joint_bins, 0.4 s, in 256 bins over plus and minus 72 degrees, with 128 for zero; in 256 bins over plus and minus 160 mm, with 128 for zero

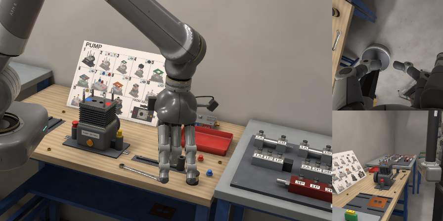R joints -5 16 -21 106 -13 71 41, 536 -108 1051, -2 1 -100, 20 -98 -1, 28, tips 0 -27 158, 30 125 157, 0 24 160, -30 125 157. Torso joints 748. Base. Camera 542 -1121 1596, -2 92 -39, 99 6 9

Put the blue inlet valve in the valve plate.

128 128 128 128 128 128 128 46 128 128 128 128 128 128 128 128 128 128 128 128 128 185 134 149
